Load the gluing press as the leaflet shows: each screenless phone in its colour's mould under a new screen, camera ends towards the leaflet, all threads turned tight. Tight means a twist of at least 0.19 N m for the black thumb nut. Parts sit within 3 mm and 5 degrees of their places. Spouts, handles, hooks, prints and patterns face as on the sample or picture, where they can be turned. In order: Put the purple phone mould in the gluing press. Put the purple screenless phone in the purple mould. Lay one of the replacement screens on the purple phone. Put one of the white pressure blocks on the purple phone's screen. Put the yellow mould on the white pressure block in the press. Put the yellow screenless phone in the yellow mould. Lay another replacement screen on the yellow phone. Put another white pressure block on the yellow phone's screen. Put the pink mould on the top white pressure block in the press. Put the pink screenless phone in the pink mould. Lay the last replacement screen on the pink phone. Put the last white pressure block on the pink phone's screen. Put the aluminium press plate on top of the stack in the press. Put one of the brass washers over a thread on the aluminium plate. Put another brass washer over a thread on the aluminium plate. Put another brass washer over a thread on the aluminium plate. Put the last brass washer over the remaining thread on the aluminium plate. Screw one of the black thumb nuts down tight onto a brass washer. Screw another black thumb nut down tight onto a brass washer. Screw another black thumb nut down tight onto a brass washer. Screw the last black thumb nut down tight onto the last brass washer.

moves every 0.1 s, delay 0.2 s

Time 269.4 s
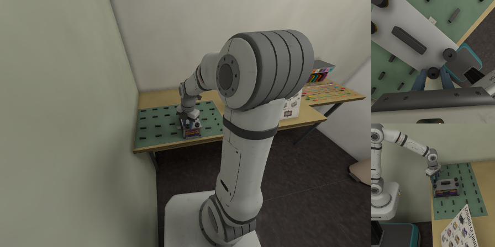C545 R502628370500600500591500459032e524518295

R500500500500440500500
R501500500500441500500
R501500500500441500500
R500500500500440500500
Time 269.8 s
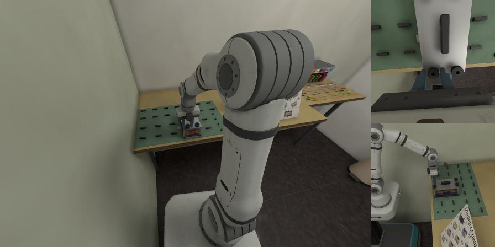C545 R502628370500600500592500540032e524518295

R500500500500440500500
R500500500500440500500
R500500500500440500500
R500500500500440500500
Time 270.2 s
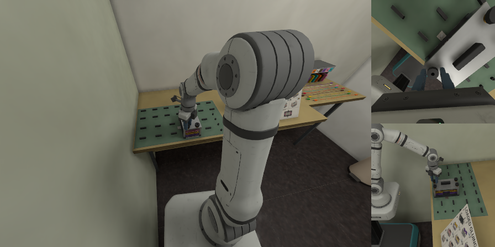C545 R502628370500600500532500595032e524518295

R500500500500440500500
R500500500500440500500
R500499500501441500500
R500499500501441500500
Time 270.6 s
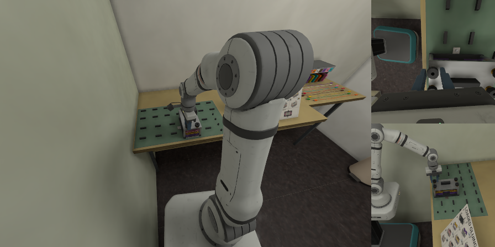C545 R502628370500600500451501587032e524518295

R500500499500440500500
R500500500500442500500
R500500500500456500500
R500499500500472500500
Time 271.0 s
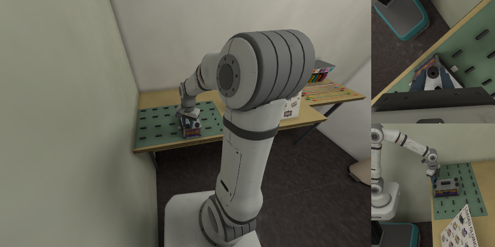C545 R502628370501600500403501523032e524518295

R500500500500487500500
hold
hold
R500500500500500500482
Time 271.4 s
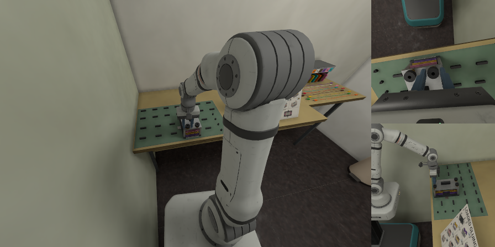C545 R502628370500600500401500488032e524518295

hold
hold
hold
hold
hold
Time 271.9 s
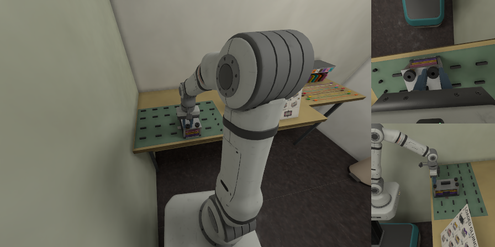C545 R502628370500600500401500487026e524518295

R500500500500523500500
R500500500500546500500
R500500500500559500500
R500500500500560500500
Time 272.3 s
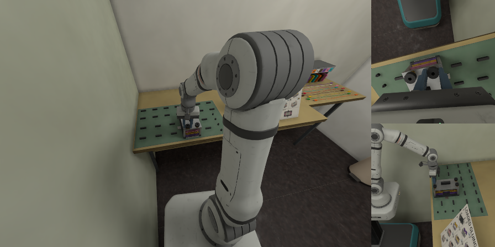C545 R502628370500600500402500517026e524518295

R500500500500560500500
R500500500500560500500
R500500500500560500500
R499500500500560500500
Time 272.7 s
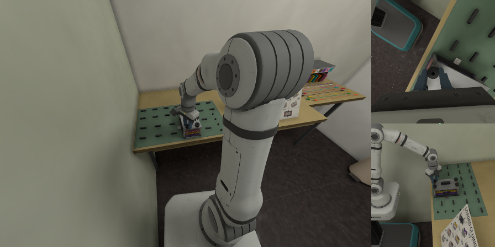C545 R502628370501600500446500584026e524518295

R499500500500561500500
R499500500500562501500
R500500501500562501500
R501499501500561500500
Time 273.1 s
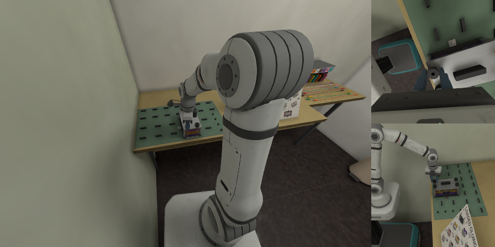C545 R502629370500600500526500597026e524518295

R500499500500561500500
R500500501500562500500
R500500501500562500500
R500500501500561500500
